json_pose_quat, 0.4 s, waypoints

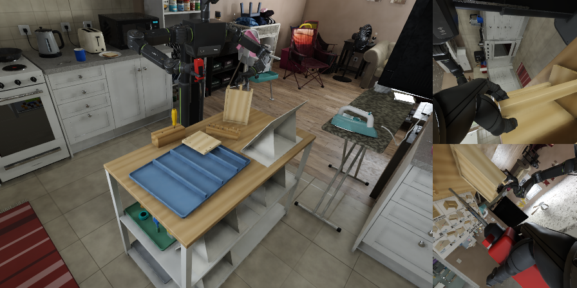R 515 -301 1174, 99 17 -1, -17 99 0, 30, tips 12 -1 106, 22 45 100, 4 38 100, -12 39 99, -24 48 90. L 455 45 1021, 50 -58 -64, 76 65 1, 32, tips 13 -17 104, 20 -61 105, 6 -61 105, -9 -34 50, -18 -33 46. Base. Camera 1633 -1053 1646, -64 51 -57, 58 81 7
{"right": {"position": [0.515, -0.301, 1.174], "rotation": [0.700, -0.060, 0.709, 0.061], "gripper": 0.030, "thumb": [0.012, -0.001, 0.106], "index": [0.022, 0.045, 0.100], "middle": [0.004, 0.038, 0.100], "ring": [-0.012, 0.039, 0.099], "little": [-0.024, 0.048, 0.090]}, "left": {"position": [0.455, 0.045, 1.021], "rotation": [0.386, 0.378, 0.823, -0.174], "gripper": 0.032, "thumb": [0.013, -0.017, 0.104], "index": [0.020, -0.061, 0.105], "middle": [0.006, -0.061, 0.105], "ring": [-0.009, -0.034, 0.050], "little": [-0.018, -0.033, 0.046]}, "base": [0.000, 0.000, 0.000]}

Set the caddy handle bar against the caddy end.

{"right": {"position": [0.515, -0.300, 1.175], "rotation": [0.699, -0.061, 0.710, 0.060], "gripper": 0.015, "thumb": [0.010, 0.023, 0.108], "index": [0.016, 0.032, 0.093], "middle": [0.005, 0.031, 0.095], "ring": [-0.009, 0.032, 0.093], "little": [-0.020, 0.042, 0.087]}, "left": {"position": [0.449, 0.054, 1.027], "rotation": [0.386, 0.375, 0.825, -0.172], "gripper": 0.036, "thumb": [0.013, -0.015, 0.105], "index": [0.019, -0.064, 0.105], "middle": [0.006, -0.064, 0.105], "ring": [-0.009, -0.034, 0.054], "little": [-0.018, -0.033, 0.048]}}
